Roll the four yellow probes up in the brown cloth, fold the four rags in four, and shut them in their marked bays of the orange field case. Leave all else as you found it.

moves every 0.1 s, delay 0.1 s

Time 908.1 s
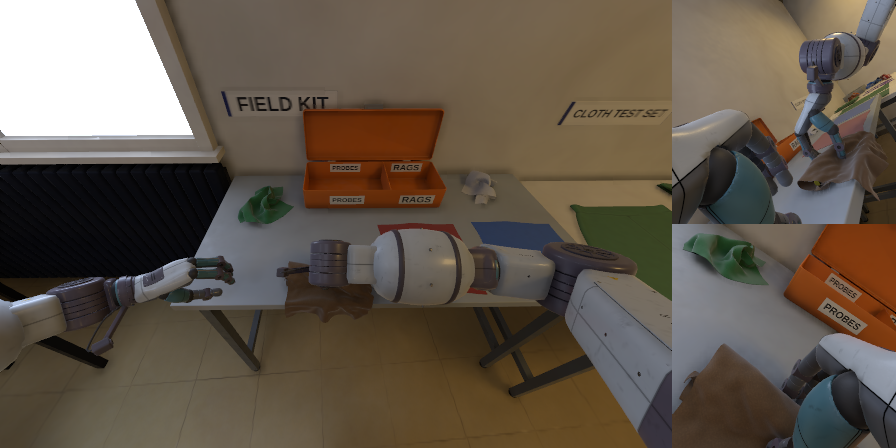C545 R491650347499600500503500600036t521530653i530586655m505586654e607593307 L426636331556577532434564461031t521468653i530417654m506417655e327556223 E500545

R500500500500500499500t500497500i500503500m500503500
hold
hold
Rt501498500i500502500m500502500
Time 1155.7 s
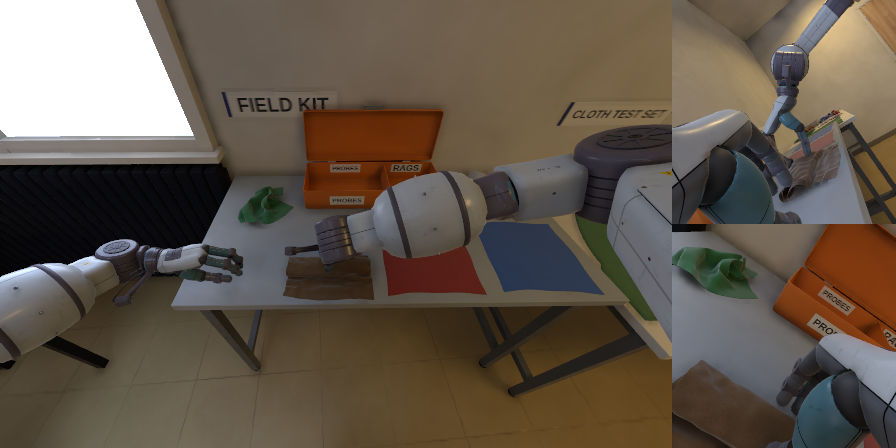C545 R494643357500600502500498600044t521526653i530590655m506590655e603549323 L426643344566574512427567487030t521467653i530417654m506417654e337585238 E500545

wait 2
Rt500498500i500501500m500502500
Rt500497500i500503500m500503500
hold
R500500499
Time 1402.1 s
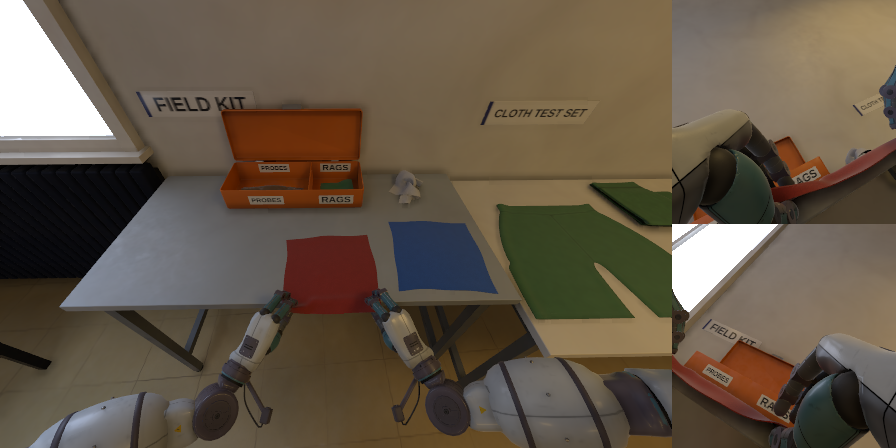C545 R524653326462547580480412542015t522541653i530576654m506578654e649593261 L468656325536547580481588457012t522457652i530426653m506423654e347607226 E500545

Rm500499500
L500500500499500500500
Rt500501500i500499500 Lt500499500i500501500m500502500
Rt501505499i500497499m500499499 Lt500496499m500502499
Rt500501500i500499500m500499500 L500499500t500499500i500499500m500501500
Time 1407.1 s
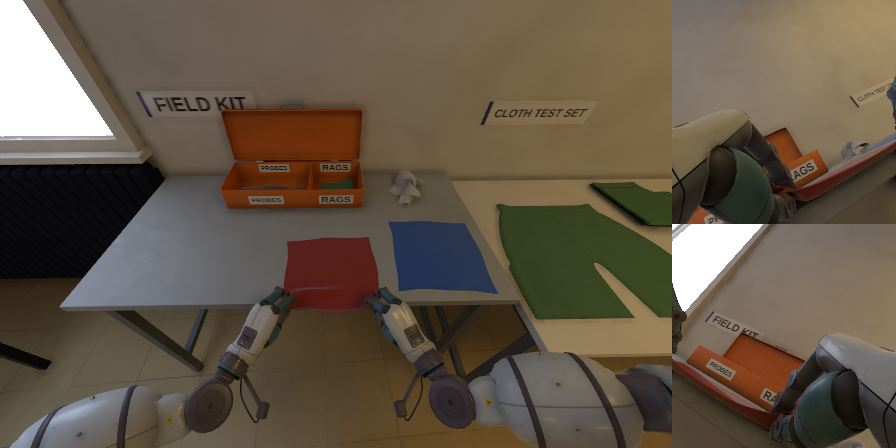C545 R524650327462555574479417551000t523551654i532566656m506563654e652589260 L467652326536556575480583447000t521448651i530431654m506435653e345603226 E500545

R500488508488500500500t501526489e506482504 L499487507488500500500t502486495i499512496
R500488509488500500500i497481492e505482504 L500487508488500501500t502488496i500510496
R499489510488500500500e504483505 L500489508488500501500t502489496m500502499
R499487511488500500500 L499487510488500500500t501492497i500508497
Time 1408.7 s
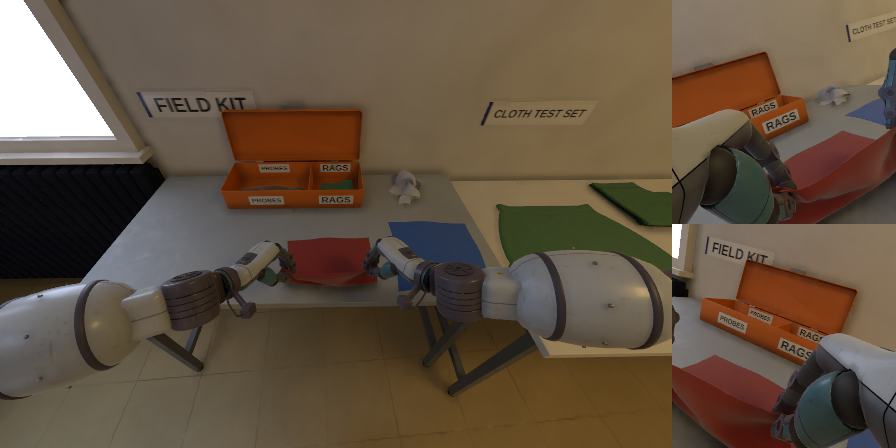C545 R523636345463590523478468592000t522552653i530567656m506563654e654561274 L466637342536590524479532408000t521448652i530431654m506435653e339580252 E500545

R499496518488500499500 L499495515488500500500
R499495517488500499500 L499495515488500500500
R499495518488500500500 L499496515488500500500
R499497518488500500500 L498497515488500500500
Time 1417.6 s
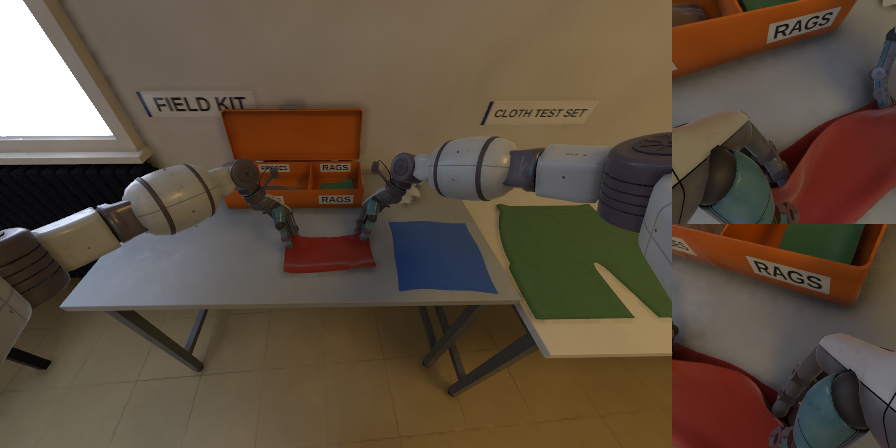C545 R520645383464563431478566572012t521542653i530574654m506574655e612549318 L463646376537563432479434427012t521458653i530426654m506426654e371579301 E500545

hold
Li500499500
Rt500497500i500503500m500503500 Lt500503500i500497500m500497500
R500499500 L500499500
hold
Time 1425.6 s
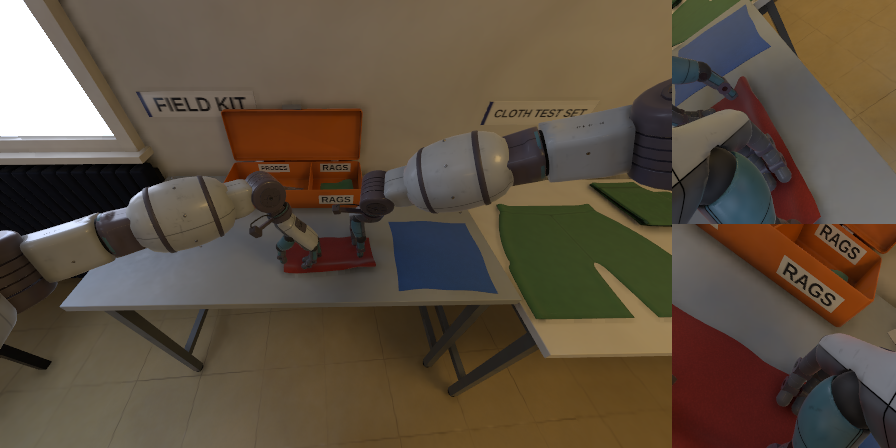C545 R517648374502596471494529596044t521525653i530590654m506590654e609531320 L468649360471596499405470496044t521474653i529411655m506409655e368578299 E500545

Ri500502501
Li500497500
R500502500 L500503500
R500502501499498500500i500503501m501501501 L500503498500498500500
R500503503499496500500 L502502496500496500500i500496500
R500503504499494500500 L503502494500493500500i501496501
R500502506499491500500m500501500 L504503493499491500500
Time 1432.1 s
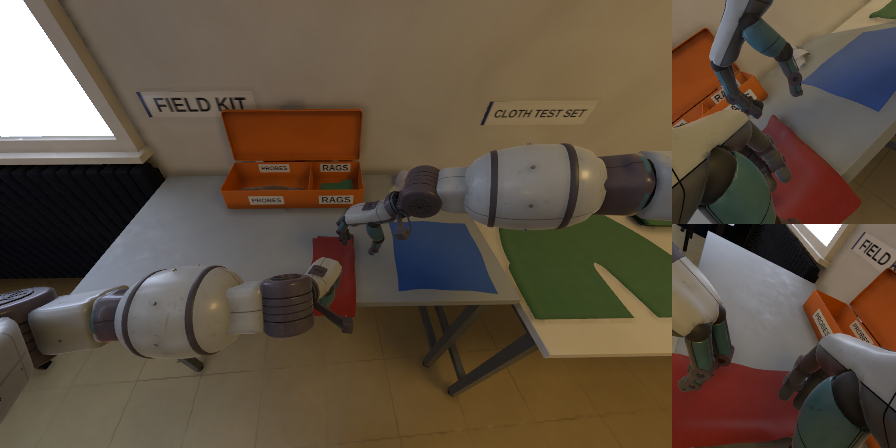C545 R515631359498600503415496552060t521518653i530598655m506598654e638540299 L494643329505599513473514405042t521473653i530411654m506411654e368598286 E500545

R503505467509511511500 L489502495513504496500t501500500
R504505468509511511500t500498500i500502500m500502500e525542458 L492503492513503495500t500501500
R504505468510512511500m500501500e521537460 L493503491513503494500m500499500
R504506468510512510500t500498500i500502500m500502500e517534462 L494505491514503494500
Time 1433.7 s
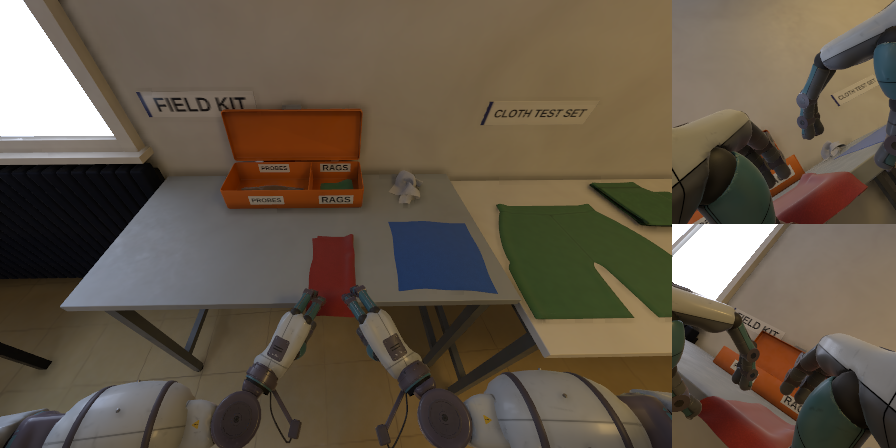C545 R511645316465561571472421555078t521509653i530608655m506607654e648601253 L485651318534558574475581447053t521478653i530405655m506405655e351607245 E500545

R491533509511501505500t500499500i500501500m500501500 L501520503510500495500t500501500i500499500m500499500
R493525508508500503500t500496500i500503500m500503500 L501517505507500497500t500504500i500497500m500496500
R496517506506500502500 L501512504505500498500t500507500i500494500m500494500
R498509503t500498500 L500507502t500510500i500491500m500491500
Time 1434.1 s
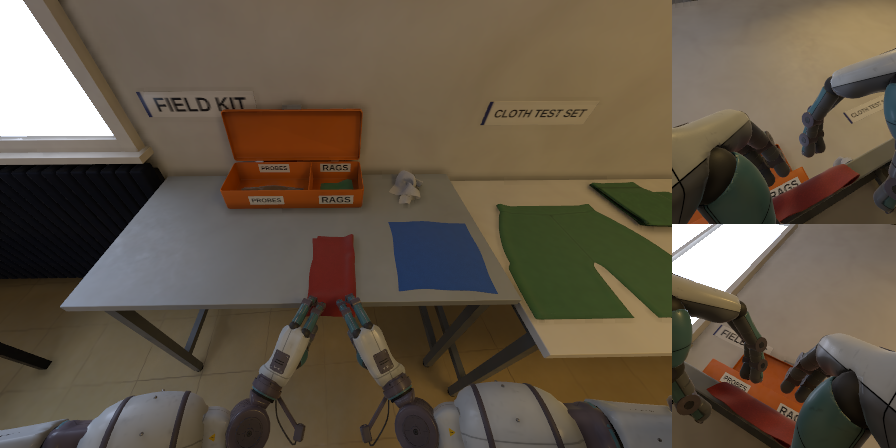C545 R507657319462545580480411541084t521506653i530610655m506610654e640613253 L486658318537545581481589459058t521481653i530402655m505402655e356614244 E500545

Lt501511500i500489500m500490500
Lt501509500i500491500m500491500
hold
hold
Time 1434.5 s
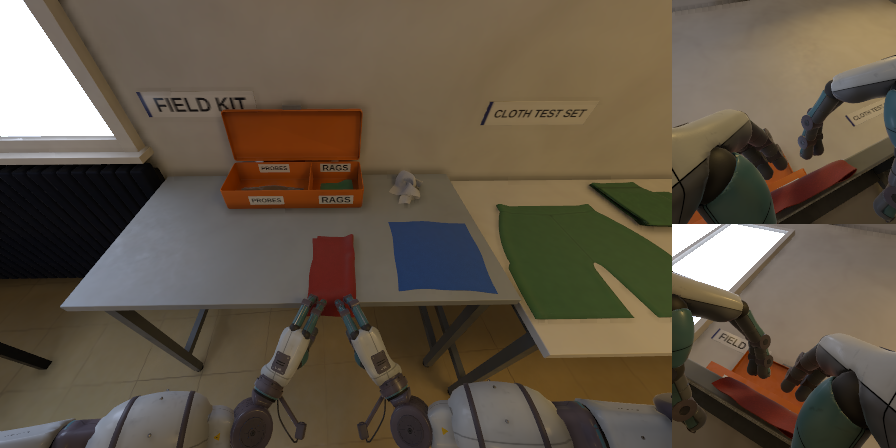C545 R506659320461543582481410538087t521504653i530612655m506612654e638614253 L486660319538543582482590461083t521493653i530390655m505390655e357615244 E500545

R500500502500500501500 L500500503500500499500m501500500
R500500505501500501500t500501500i499499499m500499500 L499500505501500499500t500499500i500501500m500501500
R500500507502500501500 L499500506t500499500m500501500
R500500507 L500500506502500500500
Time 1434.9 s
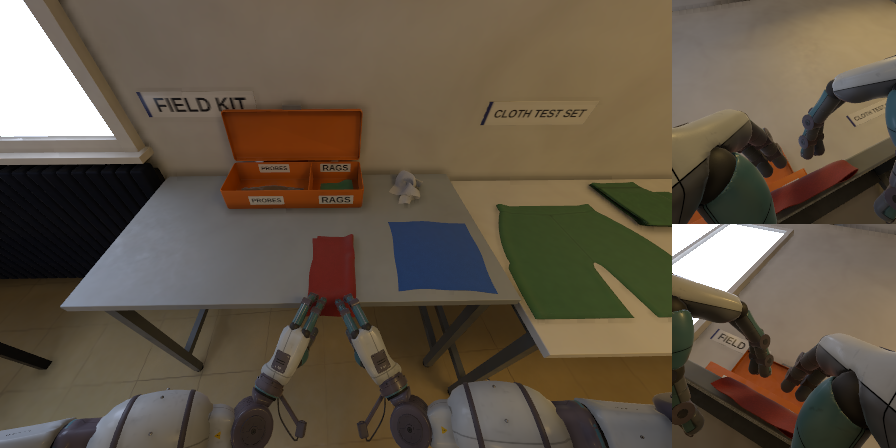C545 R506659320461542582482409538087t521504653i530611655m506612654e638614254 L486660320538542582483591462087t522496653i530388655m506388655e357615245 E500545

R500500506501500501500 L500500506502500499500i500501500
R501500506501500501500t500501500i500499500m500499500 L499501506t500499500m500501500e502501506
R501500506 L499501506501499499500e502500506
R500500506501500500500t500502500m500499500 L499500507t500499500i500501500m500501500e502501504
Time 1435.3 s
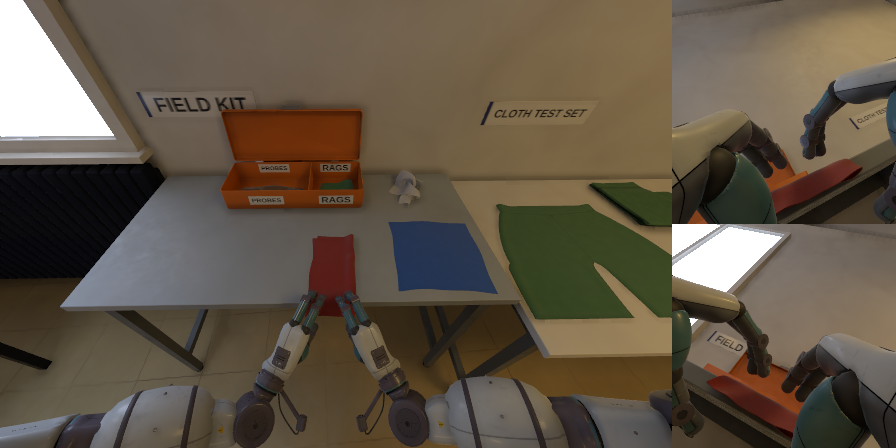C545 R506659323460540583483408536085t521505653i529611654m506611654e637615254 L485660323539540583484592464085t522495653i530389655m506389655e358615246 E500545

R500499507502500501500 L500499507502500500500m500501500
R500500506i500499500m500499500 L499501506t500499500i500501500m500501500
R500499506502500501500e498499506 L499500506502500499500
R500500506t500501500m500499500 L499500506t500498500i500501500m500501500
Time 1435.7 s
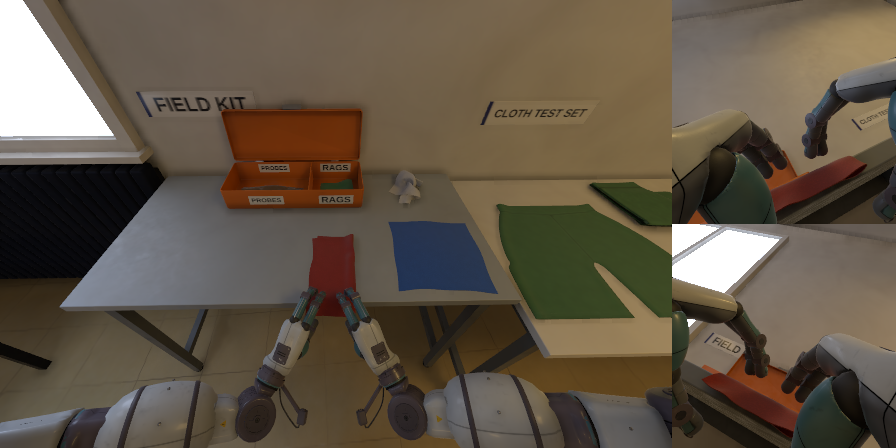C545 R506659326460538583484407534083t521506653i529610654m506610654e636615256 L485660326538538584484593466083t522494653i530390655m506390655e358615247 E500545

R500500506501500501500 L500500506501500499500
R500500506501501501500t500501500i500499500m500499500 L500500506501500499500i500501500m500501500
R500500506t500501500m500499500 L500500506i500501500
R500500506501500501500t500503500i500497500m500498500 L499500506502500500500t499498500i500502500m500502500
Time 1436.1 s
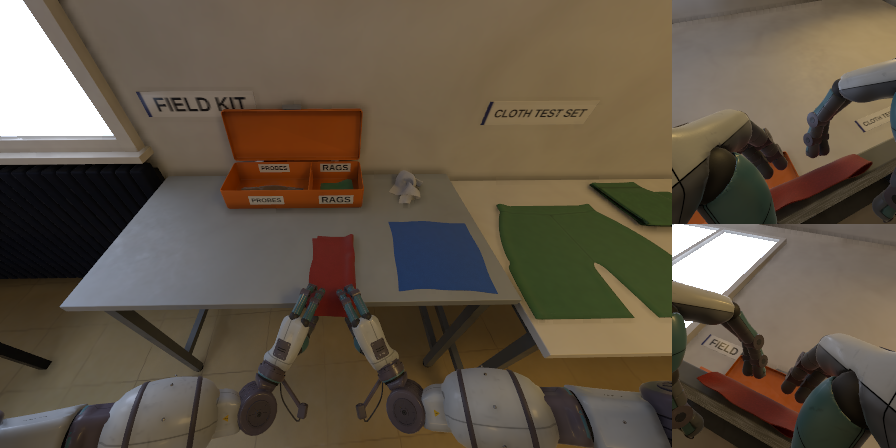C545 R506659328460536584485407532082t521507653i529609654m506609654e635615257 L485660328539536585486593467081t522493653i530391655m506391655e359616248 E500545

R501499506502500501500t500502500m500499500 L499499506502500499500i500501500m500501500
R501499505502500501500t500507501i500494501m500498500 L499499505502500499500t500493500i500504500m500502499
R501497504502500501500t500502500i500497500 L499498504502500499500t500498500i500502500m500501500
R501497502502500501500t500504500i501495500m500495500 L499498503502500499500t500497500i500504500m500504500
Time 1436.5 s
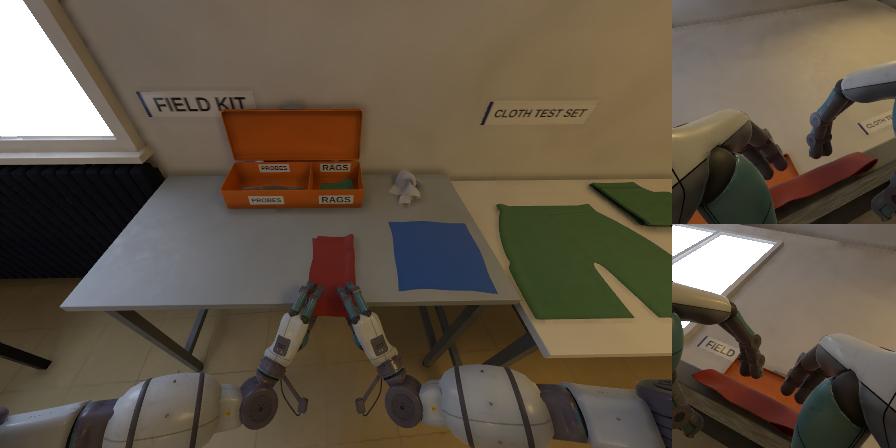C545 R506658330459533585486406530076t521510653i529605654m506607654e635615258 L485659330539533586487594469077t521490653i530393655m506393655e360616249 E500545

R501497499501500500500t500503500i501495500m500495500 L499497500t500495500i500505500m500505500
R501498496499500499500t500505500i500495500m500494500 L500497497499499501500t500494500i500506500m500506500
R501497495498500499500i500495500m500495500 L500497495t500496500i500505500m500507500
R500497494t500505500i500495500m500494500 L500497494498500501500t500495500i500506500m500506500
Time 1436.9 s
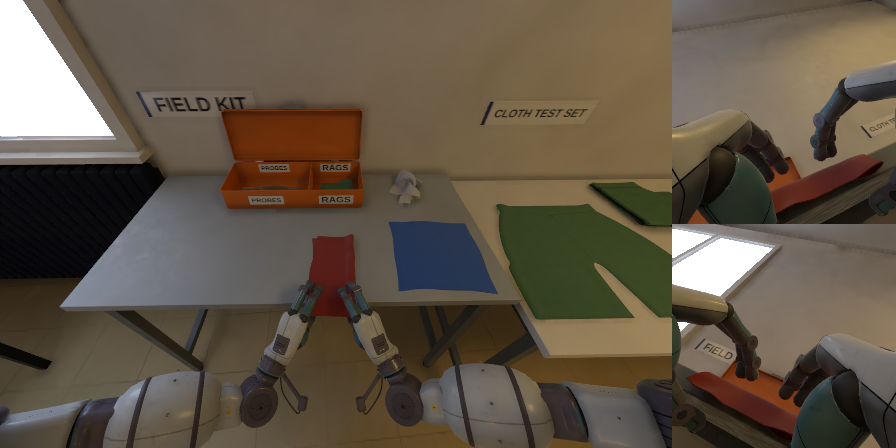C545 R507657330459533585486405529065t522515653i530599654m506602655e635615258 L484658330539532586487595470065t522484653i530399655m506398654e360616249 E500545

R500497494498500499500t500507500i500495500m500495500 L500497494i500505500m500505500
R500497494498500499500t500505500i500495500m500495500 L499497494498500501500t500495500i500505500m500505500
R500497495498500499500t500503500i500496500m500495500 L500497494498500501500i500505500m500505500
R500497495498500499500t500503500i500496500m500495500 L500497495497500501500t500495500i500505500m500505500
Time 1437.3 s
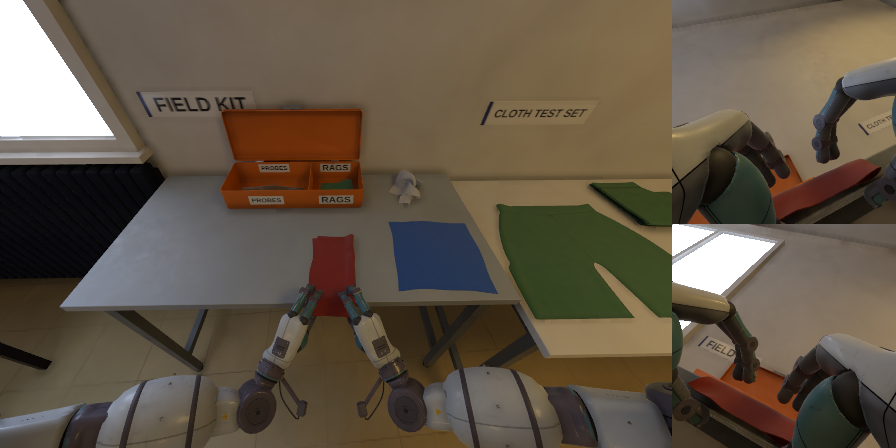C545 R507656328460535584485406532051t522522653i530593654m506595655e637614256 L484657328538535585486594468053t522479653i530406655m506405654e358615248 E500545

R500498496498500499500t500504500i500496500m500495500 L500498496i500505500m500505500
R500498497498500499500t500504500i500496500m500495500 L500498498498500501500t500496500i500505500m500505500
R500498499497500499500t500504500i500496500m500495500 L500498498497500501500t500496500i500505500m500505500
R500497500t500504500i500496500m500495500 L500497499t500496500i500505500m500505500
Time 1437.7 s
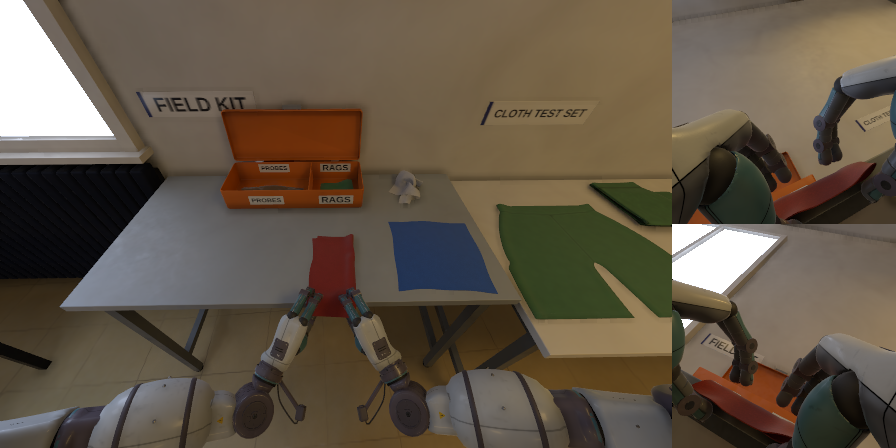C545 R507655326460538583484408535042t522526653i530588654m506588655e638613256 L484656326538538584485592465042t522475653i530412655m506412654e357614247 E500545

R500497500498500499500t500505500i500496500m500496500 L499498499498500501500t500496500
R500498499498500499500t500505500i500496500m500496500 L500498500498501501500t499496500i500504500m500504500
R500498499498500499500t500505500 L500497500498501501500t499496500i500502500
R500498499498500499500t500505500i500497500m500497500 L500498500497500501500t500495500i500503500m500503500
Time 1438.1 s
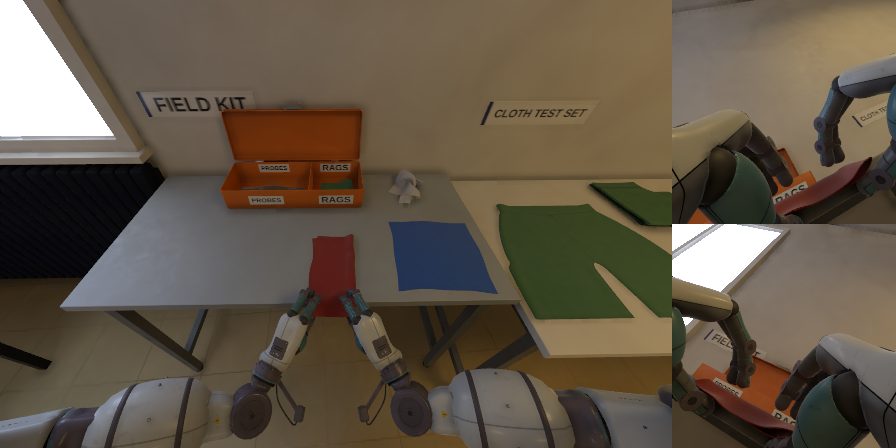C545 R507654326461542582483409538031t522531653i530582654m506583655e639612255 L484656326538541583483591462032t522470653i530417655m506417654e356613246 E500545

R500498500497500499500t500502500i500499500m500499500 L499498499t500495500
R501497500497500499500t500507498i500495499m500497499 L500498499498500501500t500495499i500504499m500502499e498495503
R501498499498500499500t499503500i500498500m500497500 L500498499498500501500t501489497i500508498m500505499e497495503
R500498499498500499500t500503500i500499500m500499500 L500497500498500501500t500498500i500501500m500502500
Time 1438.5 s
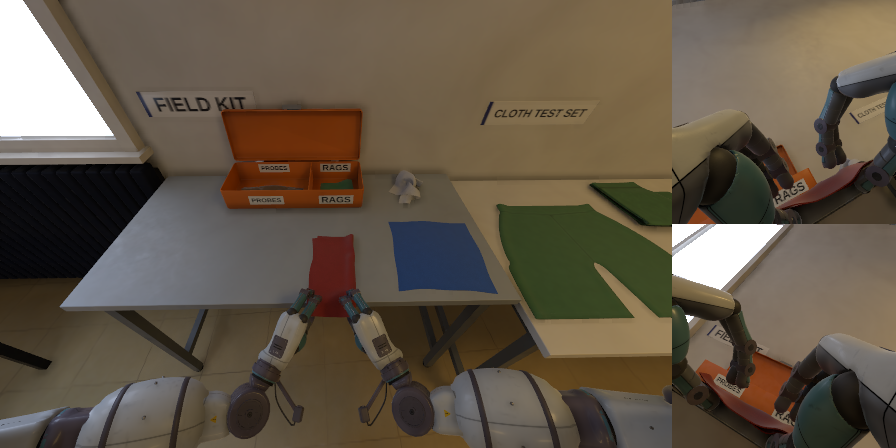C545 R507654326462545580481411541023t522536653i530579654m506580654e640611255 L484655325537545581482589459023t521464653i530421654m506420654e355611246 E500545

Rt501510498i500495499m500497499 L500499500498500501500t500498500i500501500
Rt500499500i500501500m499500500 Lt501491498i500505499m500502499
Rt500505498i500497499m500497499 Lt500503501i500498501m500499501
Rt499495501i500502501m500501501 Lt499504501i500497501
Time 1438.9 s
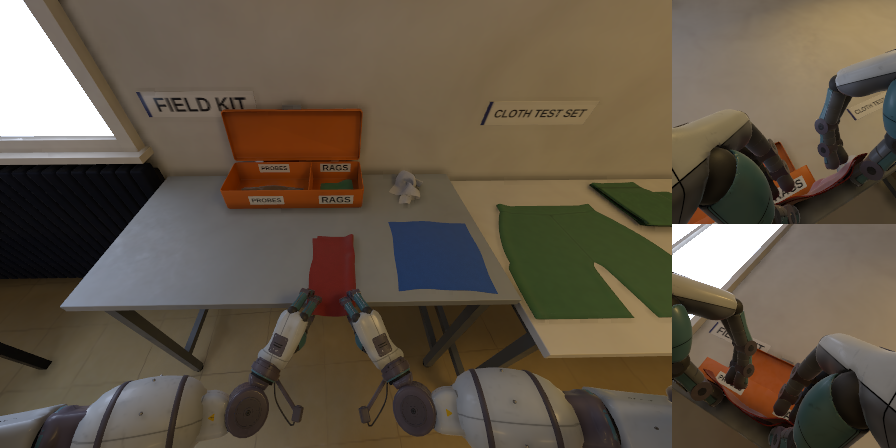C545 R507653325462547580480412543013t522543652i530576654m506577654e640610255 L484654326537547580481588457013t522457652i530426653m506423654e354610247 E500545

Lm500499501
hold
hold
hold
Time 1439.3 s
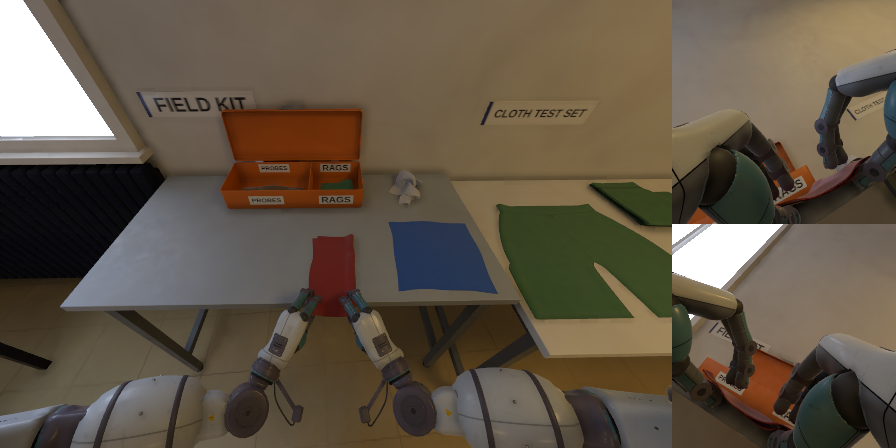C545 R507653325462547580480412543019t521538653i530577655m506578655e640610255 L484654325537547580481588457018t521461653i530423654m506422655e354610247 E500545

R500499500m500499500 Lm500501499
Rt501505499i500496499m500498499e501497504 Lt501495499i500503499m500503499
Rt500501500i500499500m500498500 Lt500500501i500501500m500501500
Rt500503500i500498500m500499500 Lt500498500i500502500
Rt501509498i500495498m500497499 Lt501491497i500506498m500503499
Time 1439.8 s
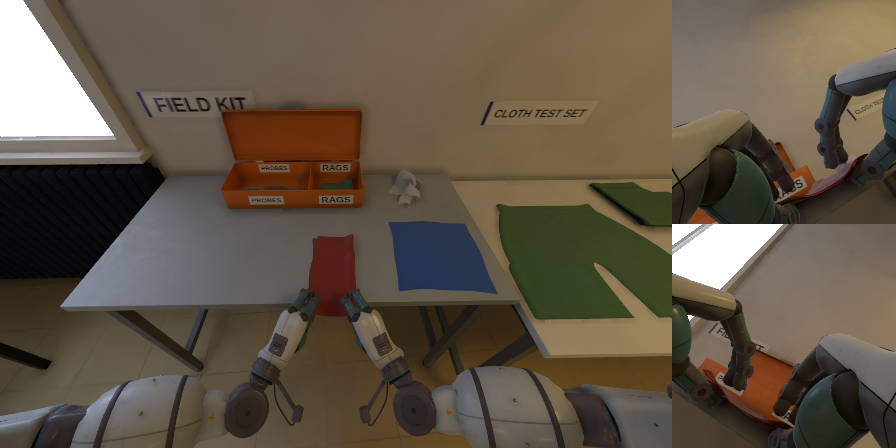C545 R507653326462547580480412543015t522540653i530576654m506576654e640610256 L484654325537547580481588457015t522460653i530424654m506424654e354610247 E500545

R500500500t500499500i500500501m501500500 Lt500498500i500501500m500501500
Rt500497500i500502500m500501500 Lt500495499i500502499m500502499
Rt500504499i500497499m500498499 L500499500t499505502i500497502m500500501
Rt501516495i500489496m500494498 Lt500501500i500499500
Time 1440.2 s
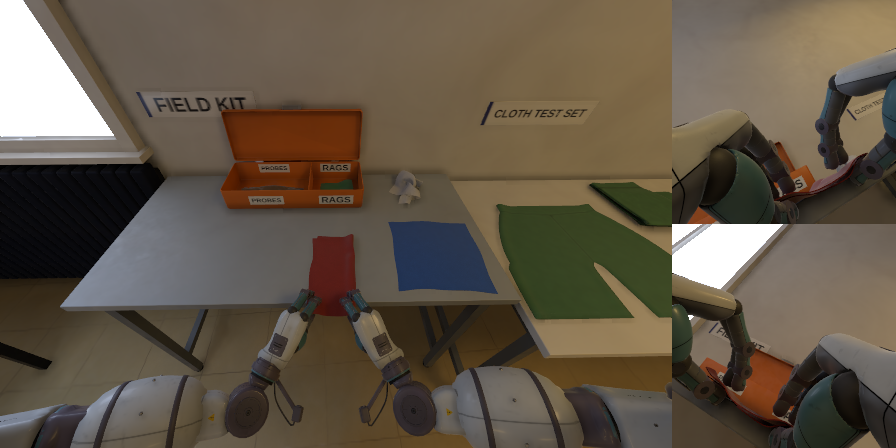C545 R507653326462547580480412543013t522542652i530575654m506576654e640610256 L484654325537547580481588457007t522455652i530427653m506426654e354610247 E500545

Rt502520494i500487496m500493498 Lt501493498i500504499m500503499
Rt499493502i500504502m500501501 Lt500501500i500501500m500501500
Rt500498501i500502501m500501501 Lt499503501i500499501m500499500
R500500500t500507498i499496498m500497499
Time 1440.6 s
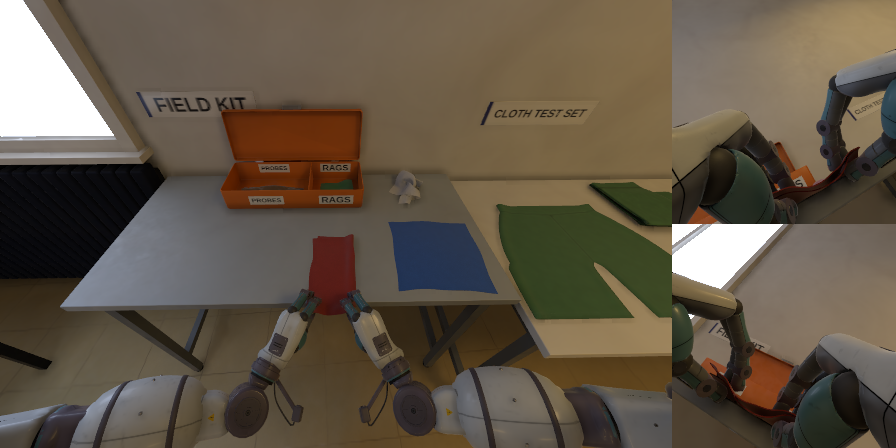C545 R507653326462547580480412543003t522548651i530571653m506572653e640610256 L484654325537547580481588457006t522454652i530428654m506427654e354610247 E500545

Rt501510497i499493498 Lm500499500
Rt501514495i500491497m500495498
Ri500490497m500495498 Lt501495499i500503499m500502500
Ri500491497 Lt500499500i500501500m500501500
R500500500t501512496i500492497 Lt500497499i500502499
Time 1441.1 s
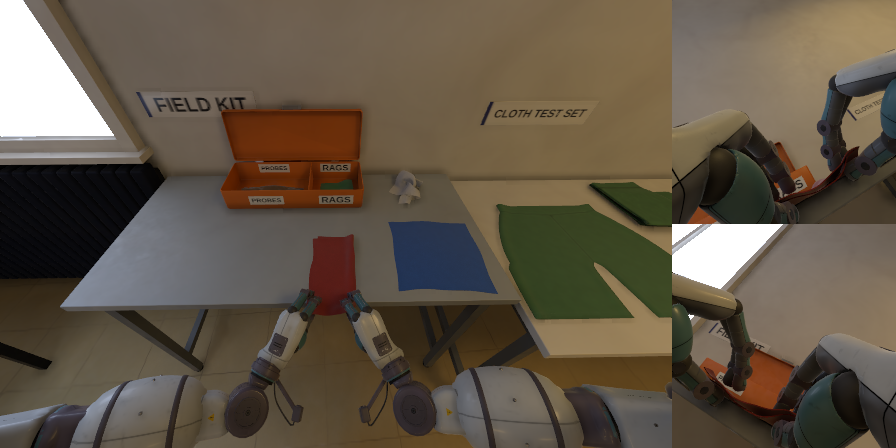C545 R507653326462547580480412543000t522550651i530569653m506571653e640610256 L484654325537547580481588457009t521457653i530427654m506426654e354610247 E500545

Rt502515494i500490496m501494498 L500499500t501492498i500505499m500502499
R500499500t502516494i499489496 Lt500500501i500501501m500503501
Ri499489496 Lt500498500i500501500m500501500
Lt501489496i500507497m500505498
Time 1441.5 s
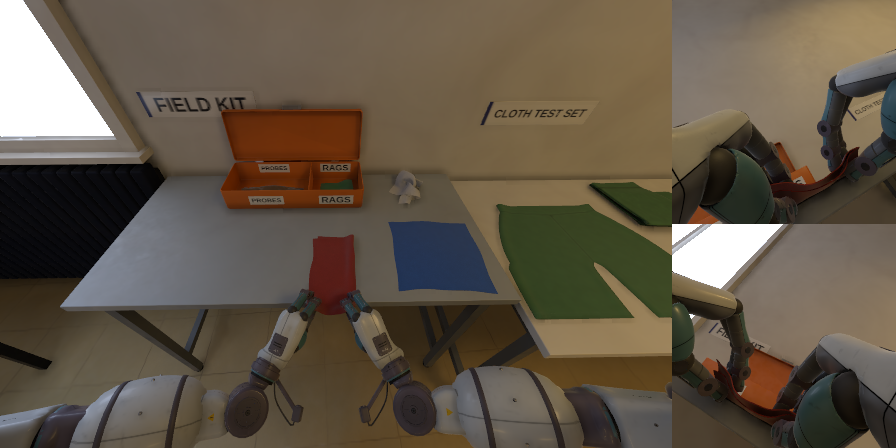C545 R507653326462547580480412543000t522550651i530569653m506571653e640610256 L484654325537547580481588457002t522452652i530430654m506428654e354610247 E500545

Rt502517494m500494498 Lt502479492i500514494m500508496
hold
Ri500488496
Rm500493497
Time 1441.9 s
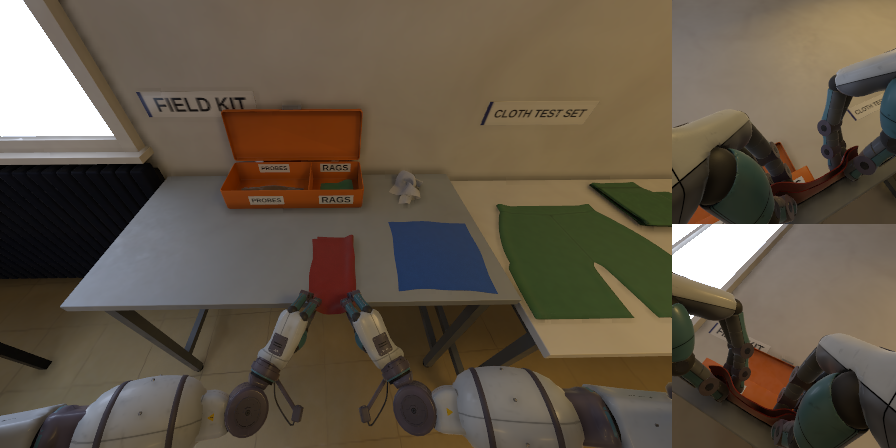C545 R507653326462547580480412543000t522550651i530569654m506571654e640610256 L484654325537547580481588457000t522450652i531431654m506434652e354610247 E500545

Rt502518493
hold
Ri499488495
R500500500
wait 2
R500498501499500500500 L500498500499500500500
R500497502497500499500 L500496501497500500500
R500494503495500499500 L500494503495500501500
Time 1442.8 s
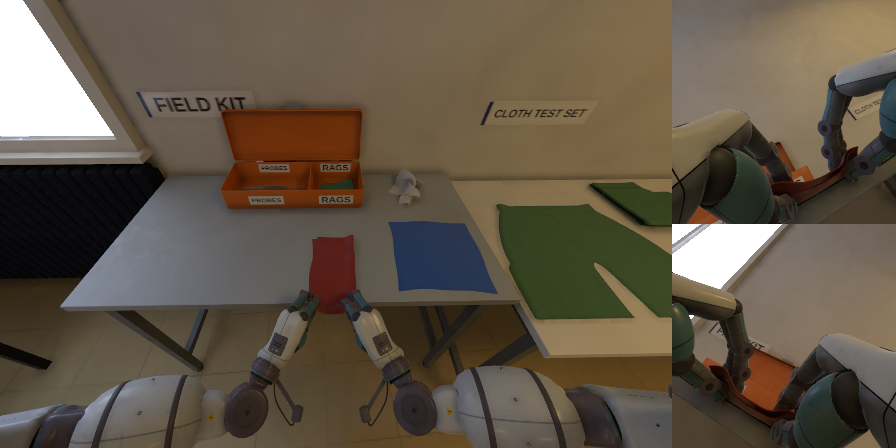C545 R507652326462548579480412544000t522550651i529569654m506570654e641609256 L484653325537548580481588456000t522450652i531431654m506434652e354610247 E500545

R500493504493500499500 L500493504492500501500
R500490505490500499500 L500491505490500501500
R500489506489499499500 L500490506489501501500
R501488507488499500500 L500489507488501500500
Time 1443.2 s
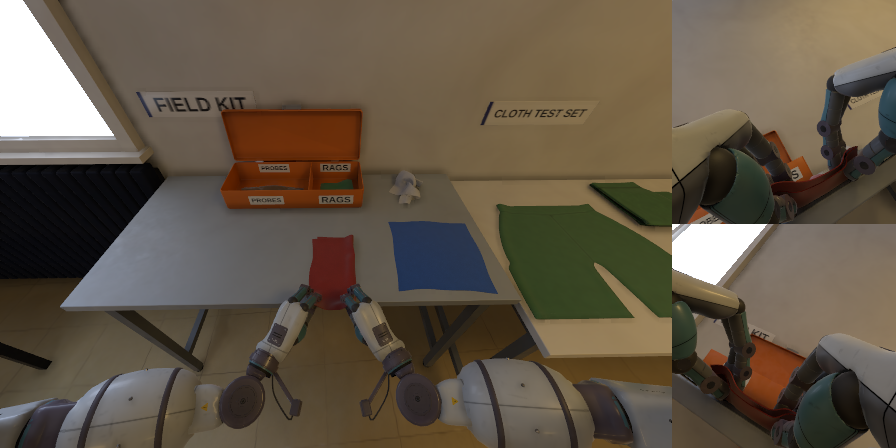C545 R507649328463559572479419555000t522550651i529569654m506570654e643605257 L484650327536559573480581445000t522450652i531431654m506434652e351606248 E500545

R501489508488500500500 L500488508488500500500
R500488509488500499500 L500489508488500501500
R500488510488500499500e504484514 L500489509488500501500e495485514
R500488511488500500500e504483515 L500489510488501500500e495484515
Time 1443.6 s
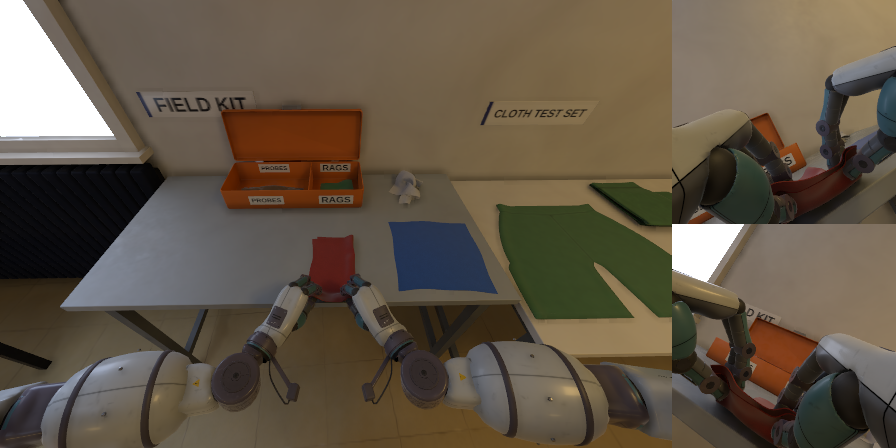C545 R507646330463569562478428566000t522550651i529569654m506570654e645601260 L484647330536569563479572433000t522450652i531431654m506435652e350602251 E500545

R500489511488500500500e503483515 L500489511488500500500e496484515
R500489511488500500500 L500489511488500500500e497484515
R501488511488500500500 L500489511488500500500
R501489512488500499500 L500490511488500500500
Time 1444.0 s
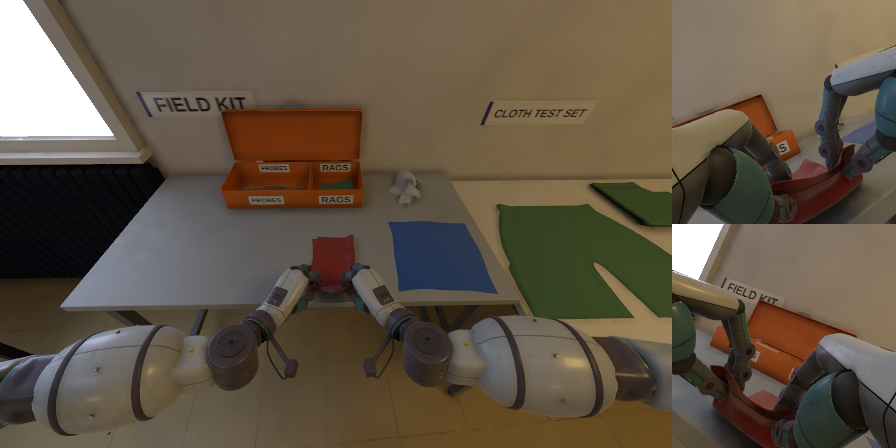C545 R507642334463578550478441577000t522550651i529569654m506570654e646595266 L484643334536578551480560422000t522450652i531431653m506435652e348596257 E500545

R500489512488500499500 L500489511488500500500
R500490513488500500500 L500490512488500500500
R500491513488500500500 L500492513488501500500
R501493514488500500500 L500494514488501500500
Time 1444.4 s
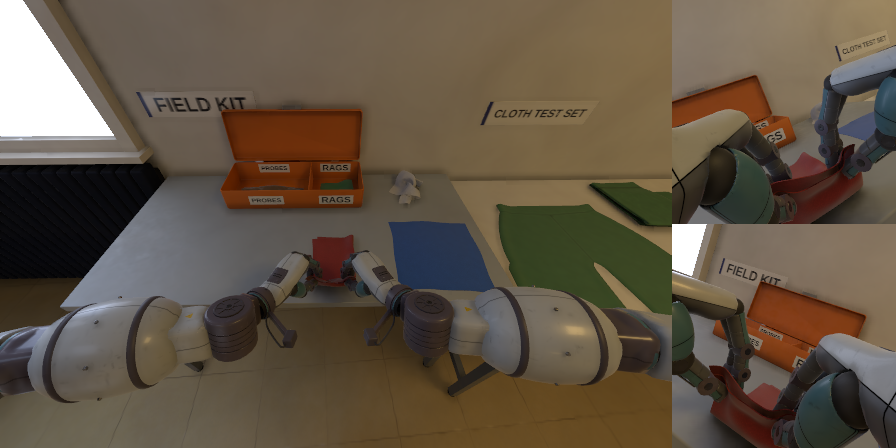C545 R507638338463586536478455586000t522550651i529569654m506570654e646588272 L484639338537585537480546413000t522450652i531431653m506435652e348590263 E500545

R500494515488500500500 L500494515488500500500
R500495516488500500500 L500495515488500501500e503481521
R500494517488500500500 L500495516488500501500e503480522
R501494517488500499500 L499495517488500500500
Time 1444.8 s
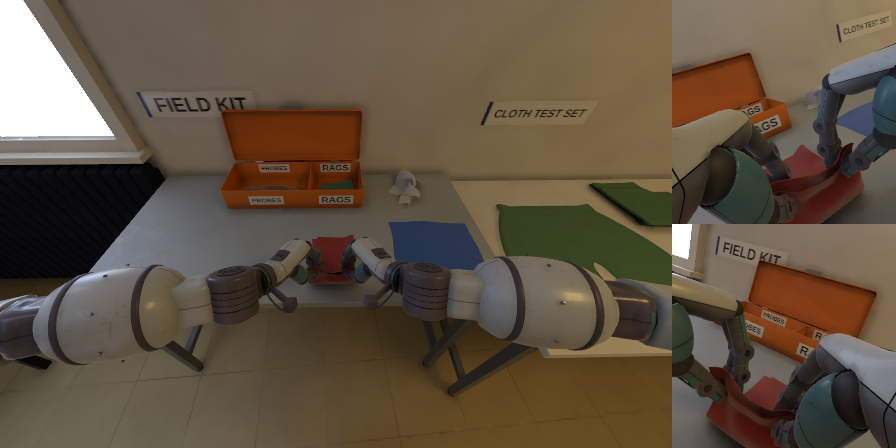C545 R507636344463591521478470593000t522550651i529569654m506570654e646581278 L484637344536590522479531407000t522450652i531431653m506435652e349583271 E500545

R501496517488500499500e495479518 L500496516487500500500
R501495516488500500500e495479517 L500495516487500500500
R501496517488501500500e495480516 L501496516488500500500
R501497517488501500500 L500498516488500500500
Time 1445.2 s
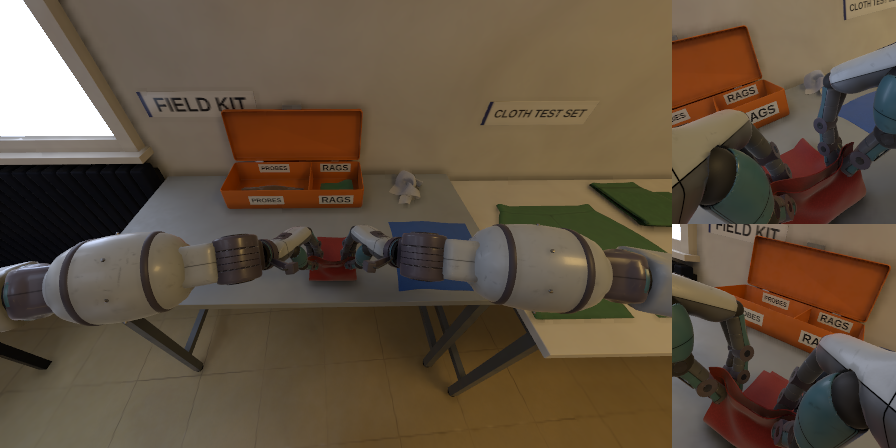C545 R508634350463593505478486596000t522550651i529569654m506570654e644572285 L484635350537593506480514403000t522450652i531431653m506435652e351576278 E500545

R500497517489500500500 L500497516488500500500
R501500516489500499500 L500500516488500500500
R501501517488500499500 L500501516488500500500
R500501517488500500500 L499501516488500501500
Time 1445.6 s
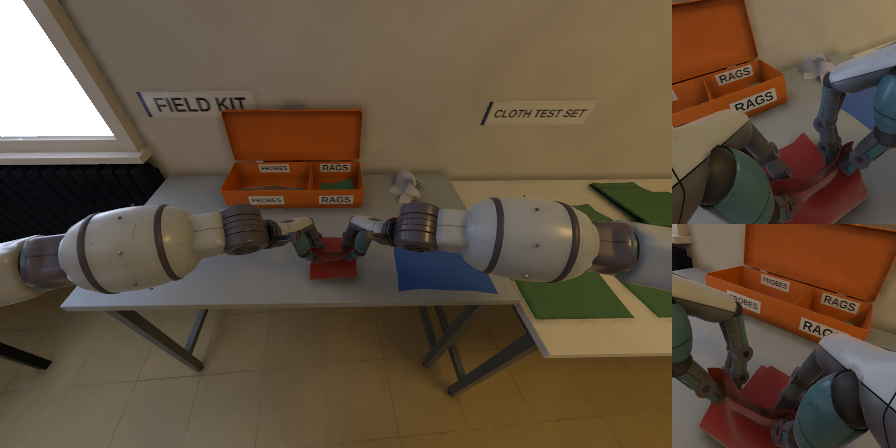C545 R508634356464593490478502598000t522550651i529569654m506570654e641566291 L485635356537592490480498402000t522450652i531432653m506435652e354571285 E500545

R501502517488500500500 L500502516488500501500t502482493
R501503517488500500500 L500502517488500500500
R501502517489500500500e488490516 L500503517488500500500e512492517
R501503517489500499500 L500503517489500500500e512493516
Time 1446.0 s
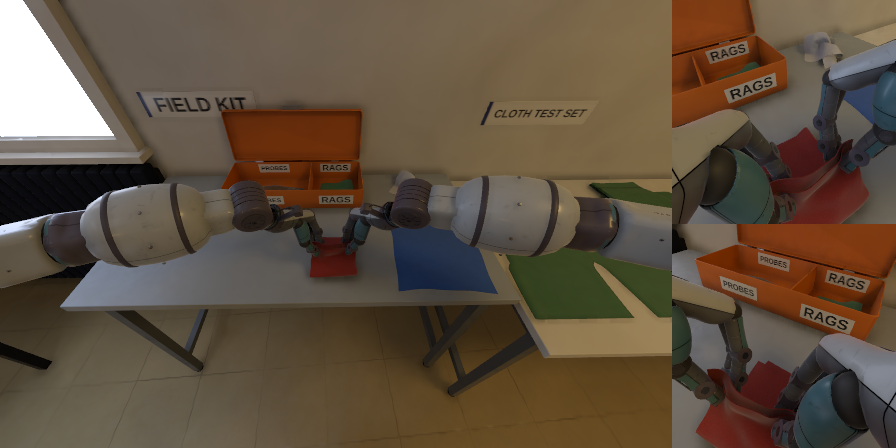C545 R508635362464589474478519596000t522550651i529569654m506570654e636562297 L485636361537589474480481404000t522449652i531432653m506435652e358568292 E500545

R500503517489500499500 L500503516489500500500
R500503516488501500500 L500504515488500500500
R500505515488501500500 L500505515488500500500
R501506516489500499500 L500506515488500500500
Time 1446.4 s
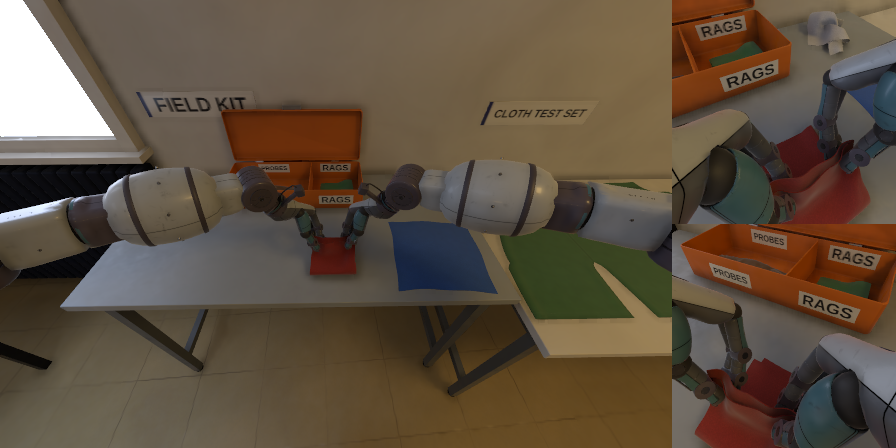C545 R508636367464584459478535591000t522550651i529569654m506570654e631560303 L485637367537584460480465409000t522449652i531432653m506435652e364567298 E500545

R501506516489500499500 L500506515489500500500
R501508515488500500500 L500507515489500500500
R500509514488500500500 L501508514488500500500
R500510514489500500500 L500509514488500500500
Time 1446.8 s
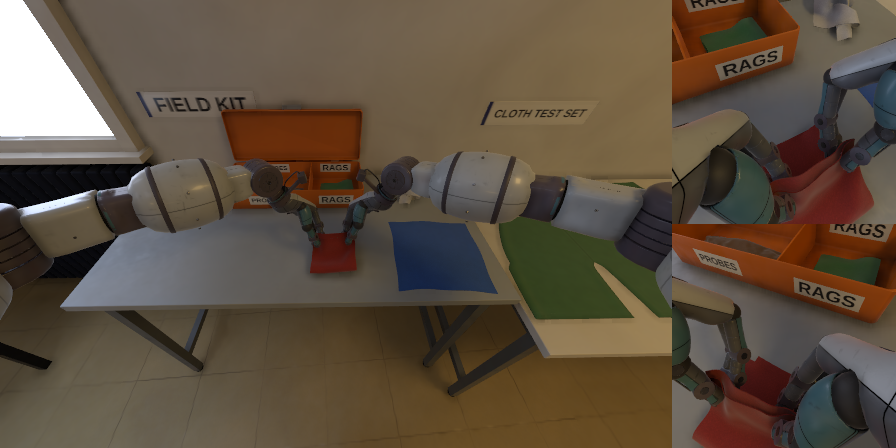C545 R508639373464576445478550584000t522550651i529569654m506570654e624562308 L485640373537576447479451416000t522449652i531432653m506435652e370568304 E500545

R501510515489500499500 L500510514489500501500
R501511514490500499500 L500511514490500501500e521503514
R500510512492500500500 L500510512491500500500
R501509509494500500500 L500508510494500500500
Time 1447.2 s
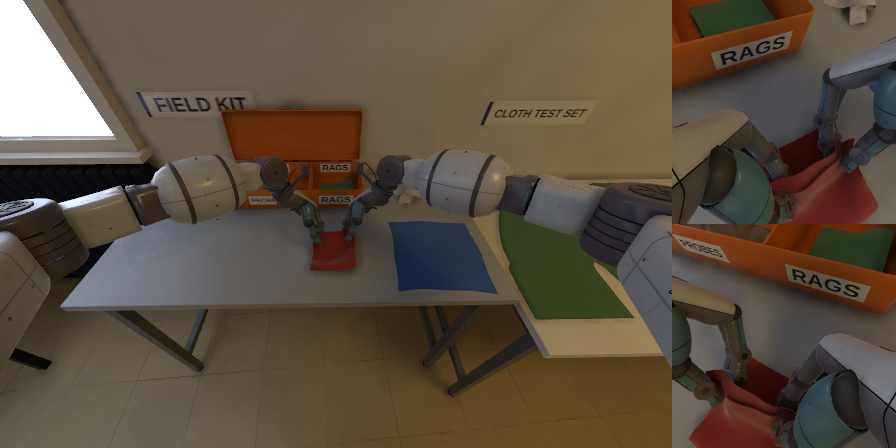C545 R508642378465567434478562575000t522550651i529569654m506570654e616566313 L485644378537566435480438425000t522449652i531432653m506435652e379571310 E500545

R500506506496500500500 L500506506496500500500
R500503503 L500503503
hold
hold
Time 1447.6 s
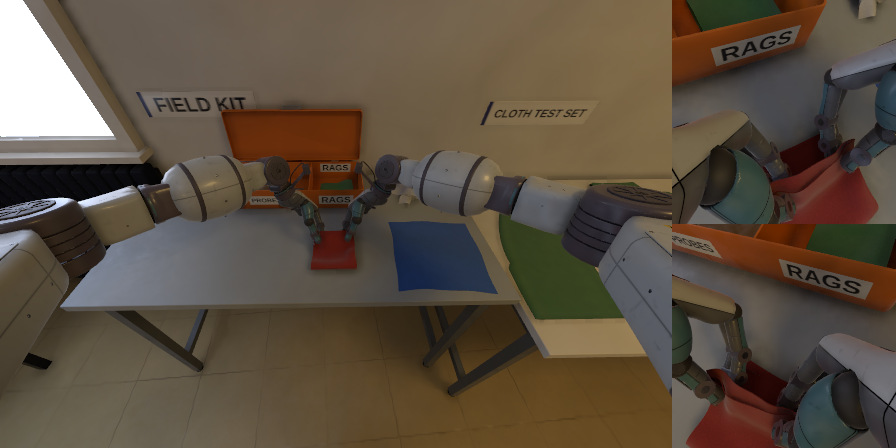C545 R508644380464563431478566572000t522550651i529569654m506570654e611568315 L485646380537563432479434428000t522449652i531432653m506435652e384573312 E500545

hold
hold
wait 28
R501500501 L500500501
R501500502 L500500502
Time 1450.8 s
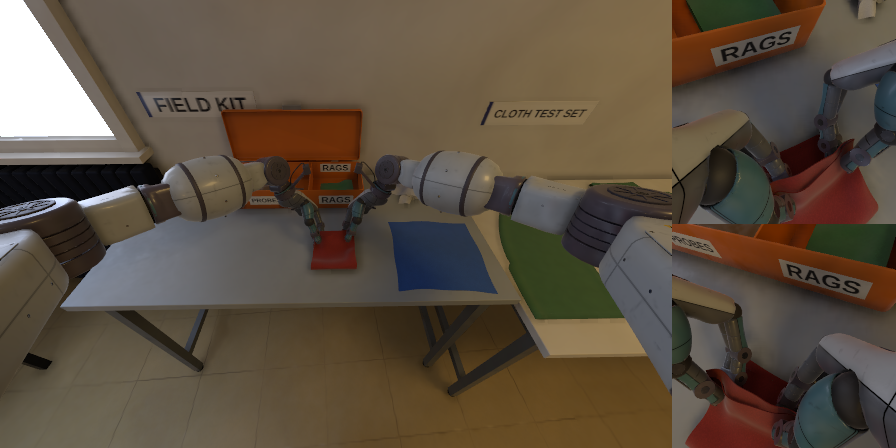C545 R508644380464563431478566572000t522550651i529569654m506570654e611568315 L485646380537563432479434428000t522449652i531432653m506435652e384573312 E500545

L501500503
R500500502
R501500502 L500500502
R501500502 L500500503
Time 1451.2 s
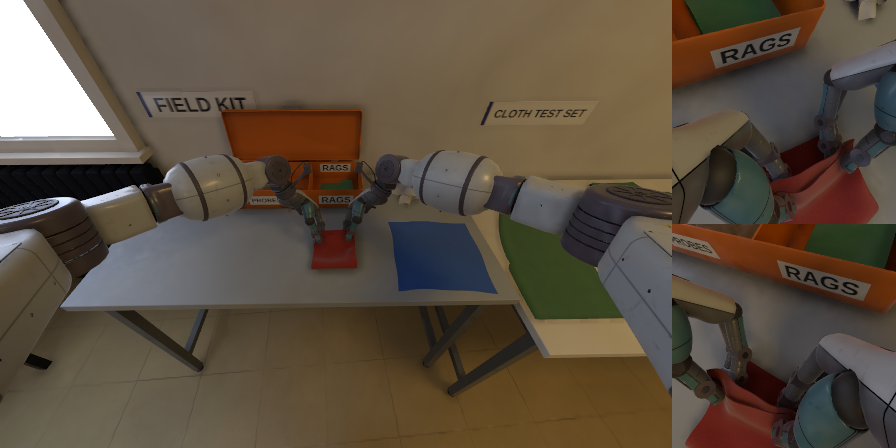C545 R508644381464563431478566572000t522550651i529569654m506570654e611568316 L485646381537563432479434428000t522449652i531432653m506435652e384573313 E500545

L500500503
R500500502 L501500502
hold
hold
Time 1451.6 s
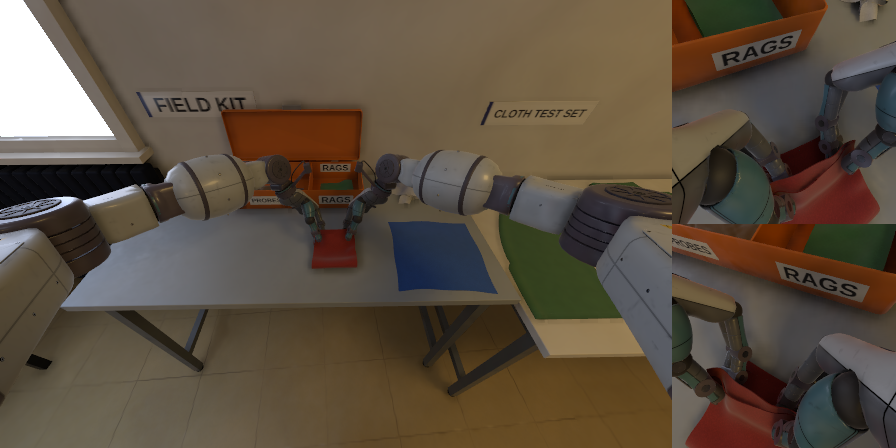C545 R508644382464563431478566572000t522550651i529569654m506570654e610568316 L485646382537563432479434428000t522449652i531432653m506435652e385573313 E500545

R501500500
L500500500
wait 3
Rt501515495i500490496m501494498 Lt502485495i498510497m500501500
Rt500505499i500496499m500498500 L500499500t501495498i499504499m500498501
R500499500t500494501i501504500m500504500 Lt500507501i499496501m500492502
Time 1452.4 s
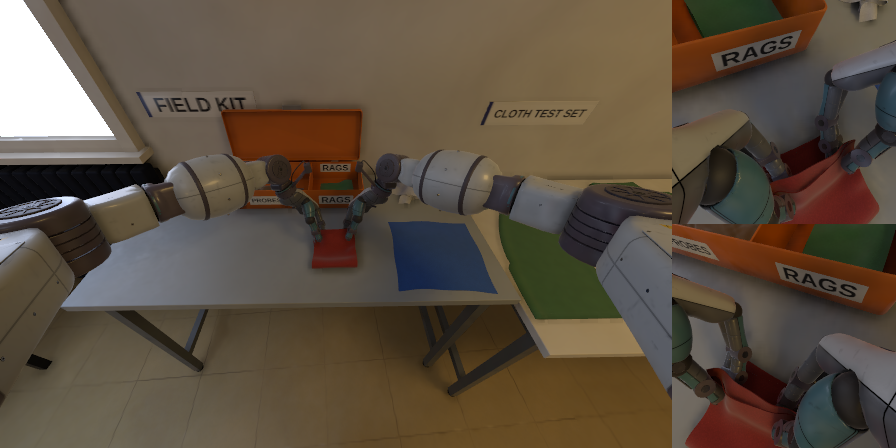C545 R509644382464563431478566572000t522550652i529569654m506570654e610568316 L485646382537563432479434428000t521449652i530431654m506434652e385573313 E500545

Rt499492501i500506501m500505500 Lt500509501i500494501m500491502
R500499500t499491501i500506501m500505500 Lt500510502i500493501
Rt500495501i500503501m500502501e500496502 Lt500505501i500497500
Rt500499500 L500499500t500501500
